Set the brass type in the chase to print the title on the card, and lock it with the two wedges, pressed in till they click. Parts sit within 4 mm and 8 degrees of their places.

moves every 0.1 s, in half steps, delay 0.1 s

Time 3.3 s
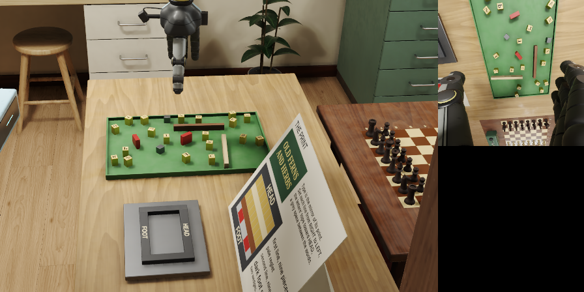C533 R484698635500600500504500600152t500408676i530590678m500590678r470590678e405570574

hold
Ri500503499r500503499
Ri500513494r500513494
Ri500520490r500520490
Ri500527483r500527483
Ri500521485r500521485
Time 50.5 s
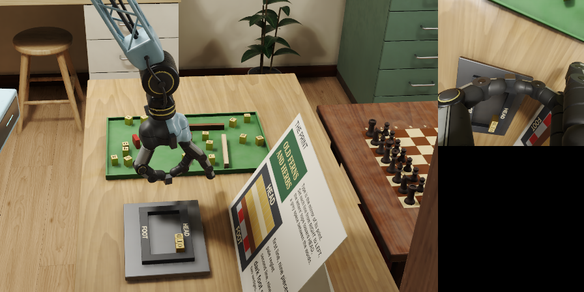C533 R480741573506600503593493537010t500481658i530602674m500514661r470595676e414574561

R519514370500530500500e515514447
R516518389499526502500e520518457
R511516426497516500500
R506510461498508499500
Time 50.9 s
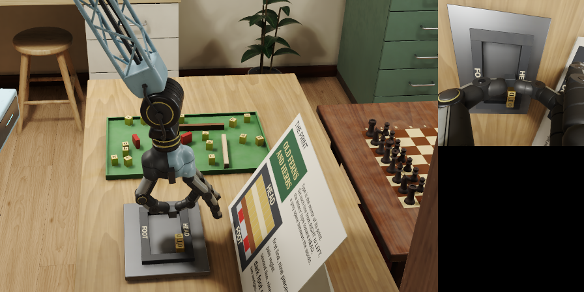C533 R484743546506600502599493515010t500481658i530602674m500514661r470595676e417577548

R502504488
hold
R500500500
hold
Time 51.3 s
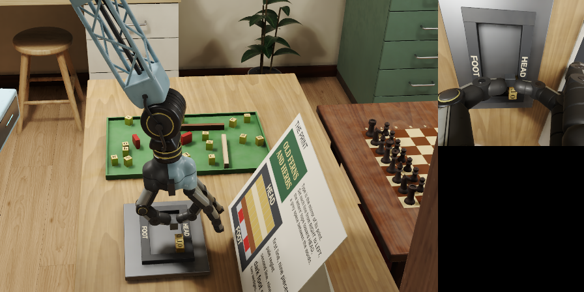C533 R485745541507600502599493512010t500481658i530602674m500514661r470595676e418578546

hold
R504506501
R510516500
R510524500
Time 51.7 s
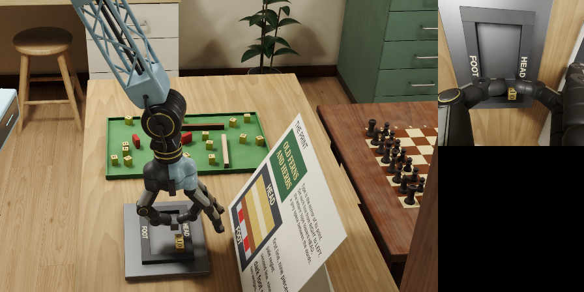C533 R486746541507600501599493512010t500481658i530602674m500514661r470595676e419578546

R507526501
R504522498
R504518498
R503514497
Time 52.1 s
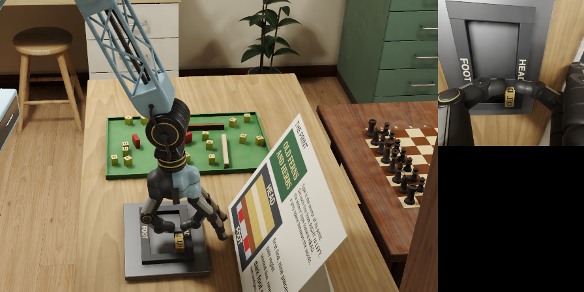C533 R487751541507600501599493512010t500481658i530602674m500514661r470595676e423582545

R501508498
R501502498
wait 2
R500500500t500503499i500503498m500496498
Rt500501500i500501500m500499500
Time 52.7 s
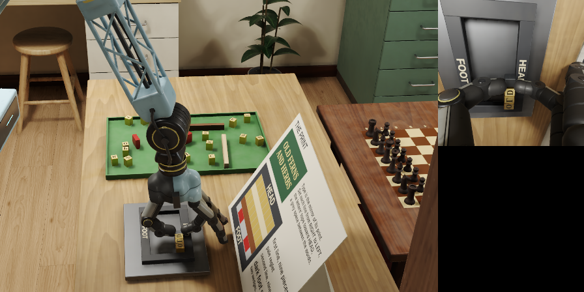C533 R488753540507600501599493512010t500481658i530602674m500514661r470595676e425583545

Rt500499500m500501500
hold
Rt500498500i500501500m500502500
Rt500496500i500509494m500505500r500512494
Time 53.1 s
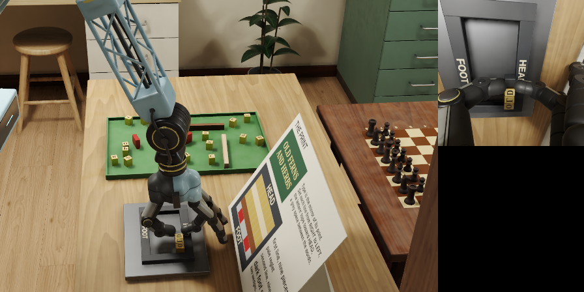C533 R488753540507600501599493512011t500481658i530602674m500515661r470595676e425583545

Rt500497500i500512492r500517491
Rt500499499i500515489m500503499r500517490
Rr500516489
Ri500506495r500513490
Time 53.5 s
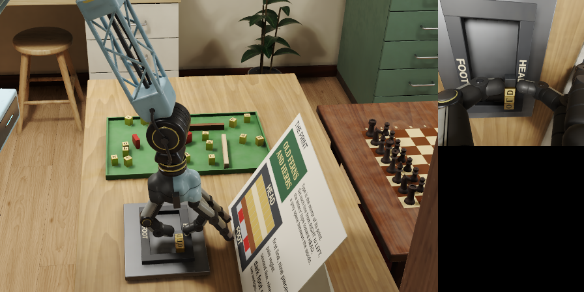C533 R488753540507600501599493512018t500478658i530613667m500519661r470610668e425583545

R500496500i500505495r500510492
R500492500i500506495
R499480504500496500500t500500501
R500464513500490500500
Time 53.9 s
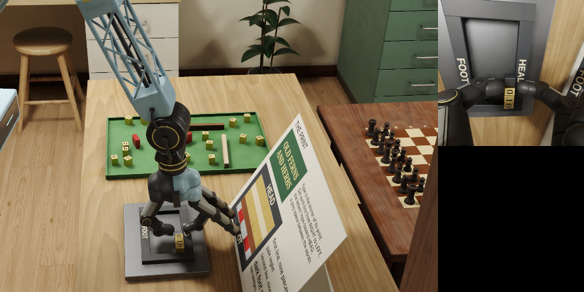C533 R488752540507600501599493512018t500478657i530621660m500519660r470623658e424583545

R499452536500474500500r500501499
R501450568500450500500
R501460597499428502500
R501474615499414502500
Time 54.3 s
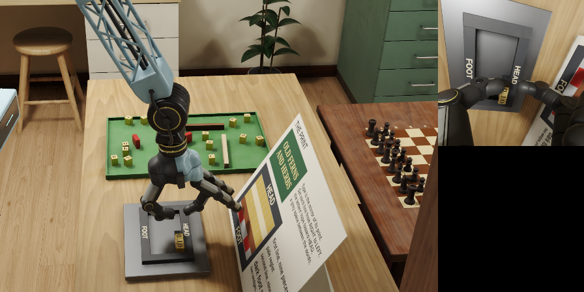C533 R488743548507600503594492532018t500478658i530625657m500520660r470624657e418578547

R501488625500406500500
R502496626502404501500
R501500628502406501500
R503502629502406501500
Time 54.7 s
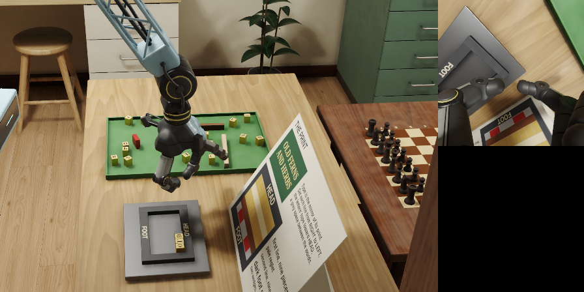C533 R488739574504600505554493584018t500478658i530625657m500520660r470625657e418578550

R503502629502406501500
R502506626502406501500
R502514621503410500500
R501522609503420500500
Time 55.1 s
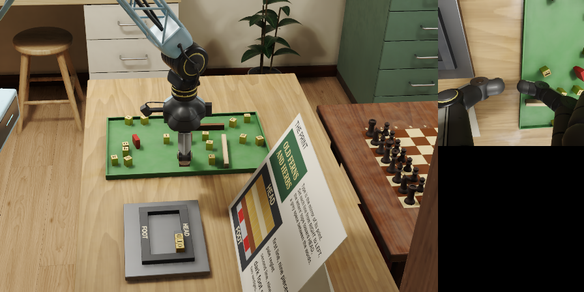C533 R488740601499600506486494599018t500478658i530625657m500520660r470625657e427583553

R499522582502440501500
R501516550500464500500
R499508523501484498500
hold
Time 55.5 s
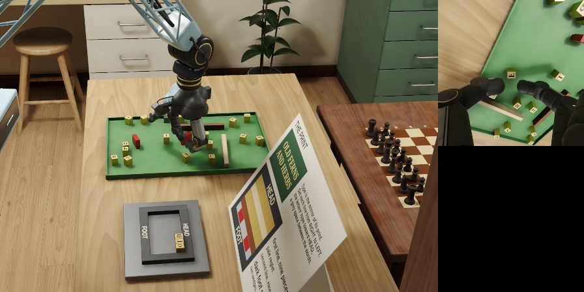C533 R488744619495600505443493582018t500478658i530625657m500520660r470625657e437591557

hold
hold
R500508500
R503520500500500500500
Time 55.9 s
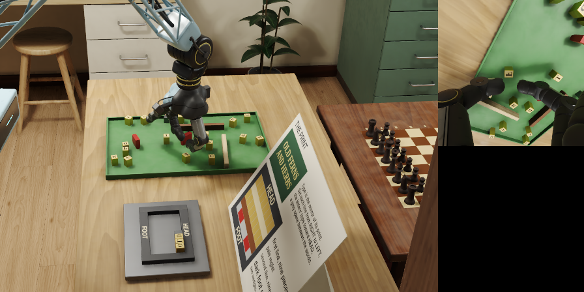C533 R488744620496600506442493581018t500478658i530625657m500520660r470625657e437591557

R503530500
R502532501
R500530500
R500524500
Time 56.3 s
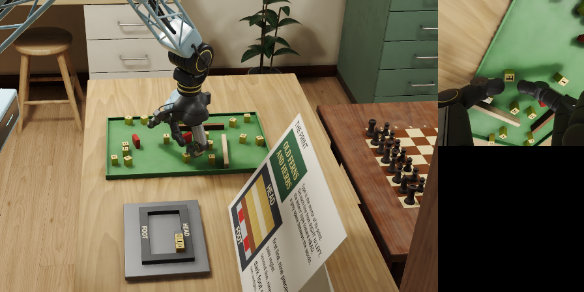C533 R488750620496600505442493581018t500478658i530625657m500520660r470625657e441594558

R500516500
R500510500
hold
hold
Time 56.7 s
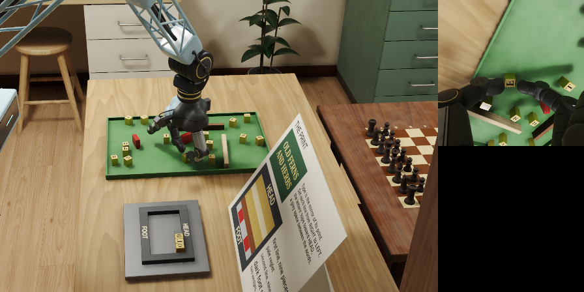C533 R488754620496600505442493581018t500478658i530625657m500520660r470625657e443597559

hold
Rt500504500m500497500
Rt500505500m500495500
Rt500505500
Rt500504500m500495500
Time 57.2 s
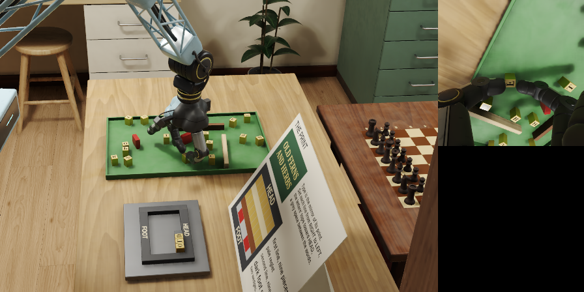C533 R489754620496600505442493581013t500480658i530625657m500517660r470625657e443597559

Rt500499500m500499500
Rt500501498i500499501m500496498r500498502
Ri500496504m500495497r500494505
Rt500503498i500494505m500494497r500493506
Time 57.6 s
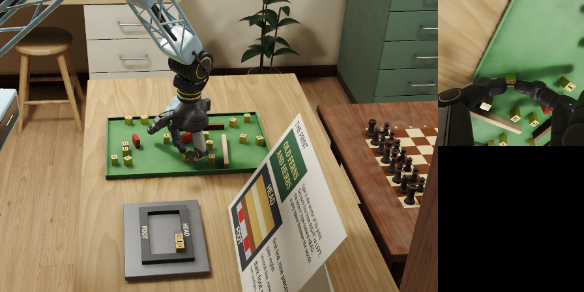C533 R489754620496600505442493581010t500482658i530624657m500515660r470624658e443597559

Ri500493506r500492506
R500496500t500504498i500492506m500493497r500492506
R500492500t500505498i500492506r500492506
R498488499i500493505m500492496r500492505
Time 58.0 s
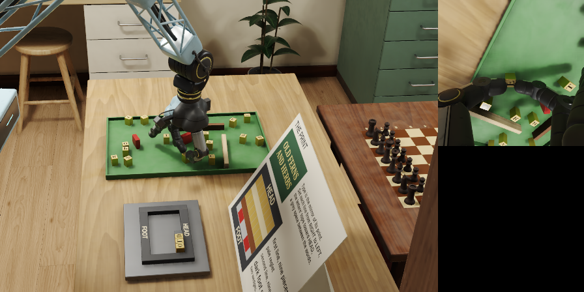C533 R489753620496600505442493581010t500481658i530615665m500515660r470614665e443596559

R500478497i500492505r500492505
R501462498i500492505r500492505
R501452496500502500500i500493504r500492505
R499448492500506500500i500493504r500492504
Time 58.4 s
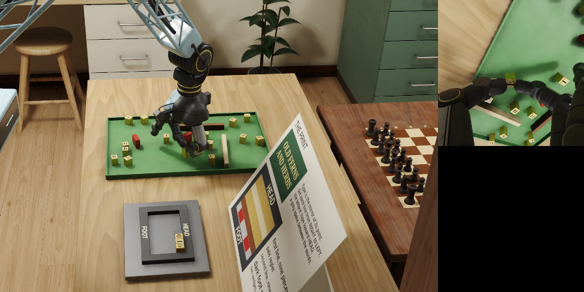C533 R489747620496600506442493581010t500482658i530606671m500515660r470604672e440594558

R497458472500522500500
R496472445502544501500i500495502r500495502
R495486421502562501500
R496494404500574500500i500497501r500497501
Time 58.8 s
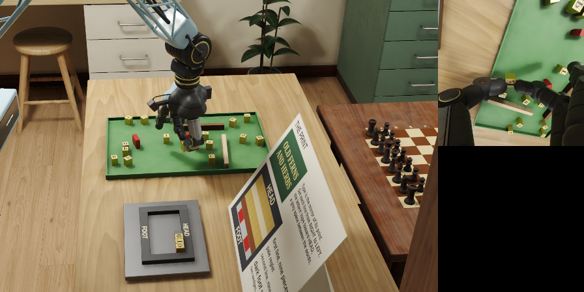C533 R488740612497600507462493592010t500482658i530599675m500515660r470597675e432587555

R493498398499580502500i500496502
R493498396499580502500
R496500395500580500500
R493500396500582500500
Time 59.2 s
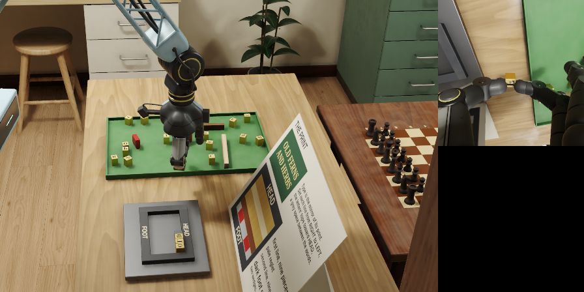C533 R487739590501600507520493598010t500482658i530595676m500515660r470594676e423580552

R493498396500582500500
R494498397497580500500
R493502398497580500500
R495506400499580502500
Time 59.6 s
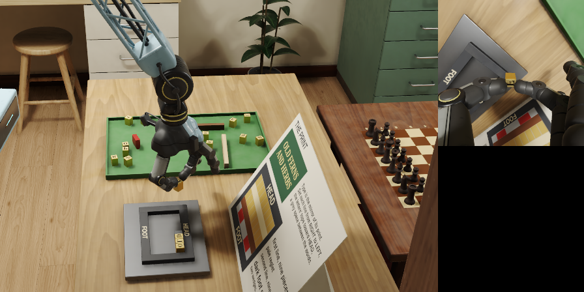C533 R486739568505600505572493569010t500482658i530594677m500515660r470594676e417577550

R495510402500576500500
R497518412498568499500
R497518435497552500500
R498514462497530500500
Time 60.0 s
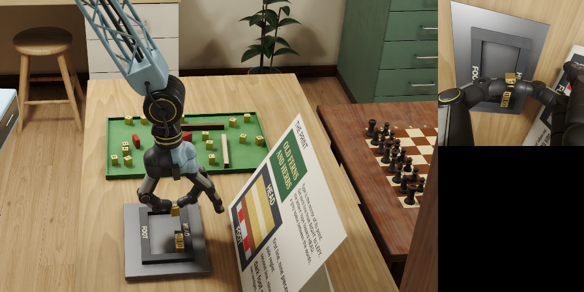C533 R485742548507600502597493521010t500482658i530594677m500515660r470594676e416576549

R498508483498514499500
hold
hold
hold
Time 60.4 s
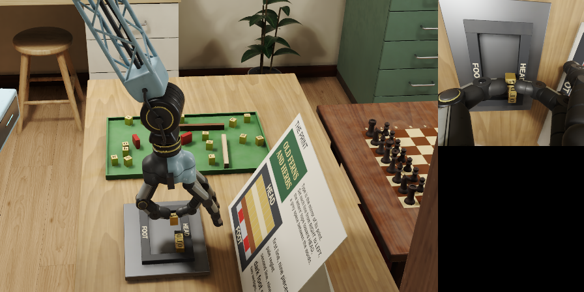C533 R485744545507600501599493511010t500482658i530594677m500515660r470594676e417577549

R503506500499498502500
R507516501500496500500
R509524502
R507524498
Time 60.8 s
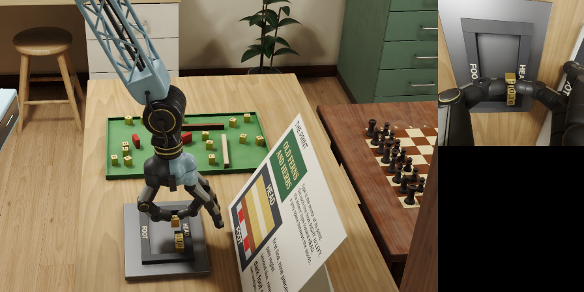C533 R486746545507600501599493513010t500482658i530594677m500515660r470594676e419578549

R504522498500500500500
R503520500
R504514498
R503506497
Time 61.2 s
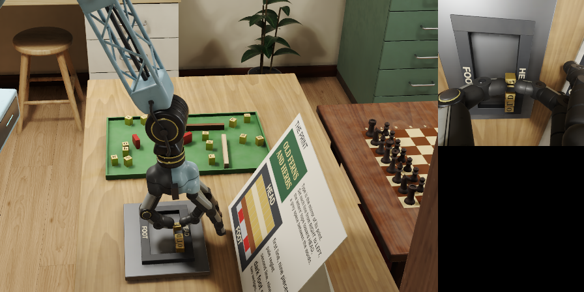C533 R487751544507600501599493513010t500482658i530594677m500515660r470594676e423581548

hold
R500502500
hold
R500500500
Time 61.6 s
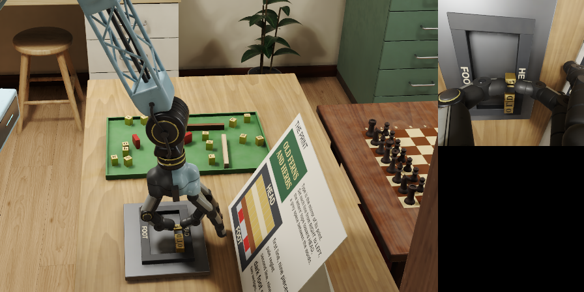C533 R487752544507600501599493513010t500482658i530594677m500515660r470594676e424582547

Rt500504498m500494497
Rt500501499m500498499
Rt500499500m500501500
hold
Rt500498500m500502500
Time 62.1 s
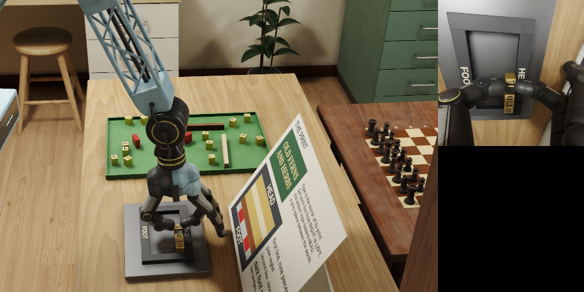C533 R487752544507600501599493513010t500481658i530594677m500515660r470594676e424582547

Rt500496500i500513493m500504500r500513494
Rt500497500i500517491r500520489
Ri500517490
R500498500i500516489r500516489
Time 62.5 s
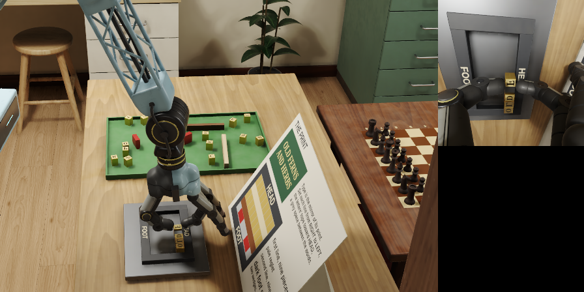C533 R487752544507600501599493513016t500478658i530605671m500518660r470605671e424582547

R500490500i500513490r500512491
R499476502i500510492r500509493
R500458510r500505496
R501446524i500503497
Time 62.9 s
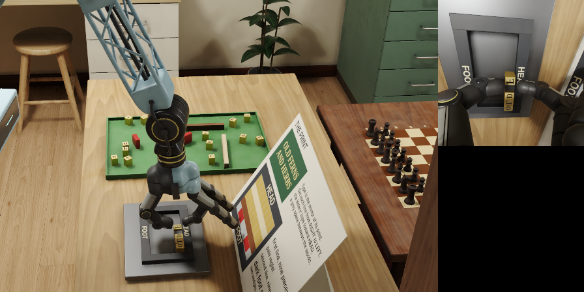C533 R487749544507600501599493513018t500478658i530622660m500519660r470622659e422581548

R503452559500502500500r500501499
R505468595
R515484621
R521496631500502500500r500502498
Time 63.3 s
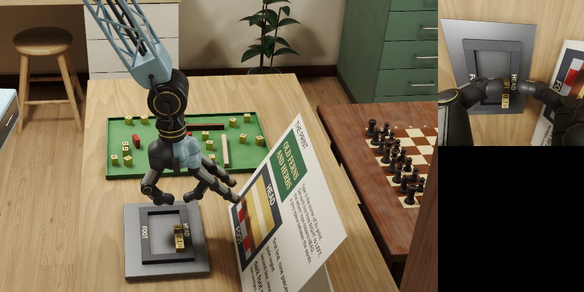C533 R487740556508600501599492512018t500478658i530624657m500519660r470623658e416576555

R529500638r500503497
R538500640502502501500
R545500638
R550502634500502500500
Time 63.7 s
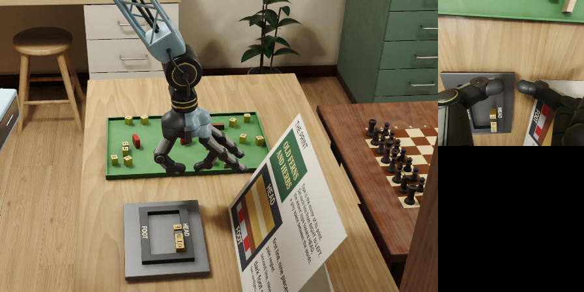C533 R493739585507600501599493511018t500478658i530624657m500519660r470622659e420578571

R556500634r500504496
R558500634501502498500
R563500632501502498500
R564500630501502498500
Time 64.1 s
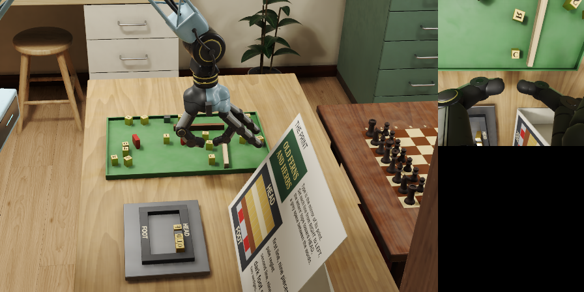C533 R505739614506600500599494509018t500478658i530624657m500519660r470622659e427585587

R565500631501502498500
R564500630
R563504632501502498500
R561508630
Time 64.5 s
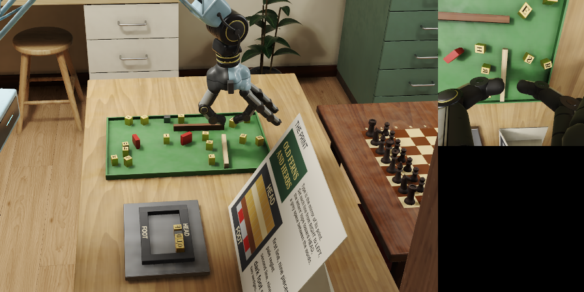C533 R518739642506600500600494508018t500478658i530624657m500519660r470622659e434596602

R551516620
R543522602503502497500
R528520570
R516512537
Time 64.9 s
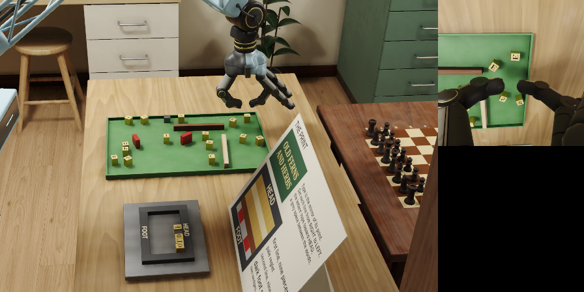C533 R529742668506600500600494506018t500478658i530624657m500519660r470622659e442612616

R505504512e506510502
Re504500495
hold
hold
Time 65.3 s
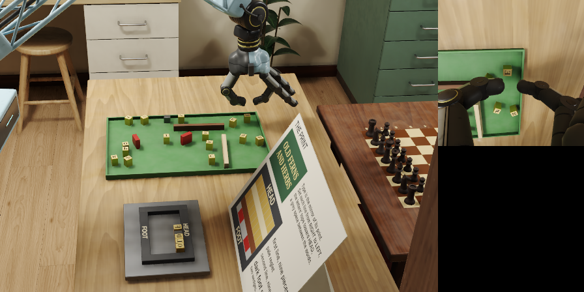C533 R531744673507600501600493506018t500478658i530624657m500519660r470622659e443616618

hold
hold
R498510499
R497520500500498500500
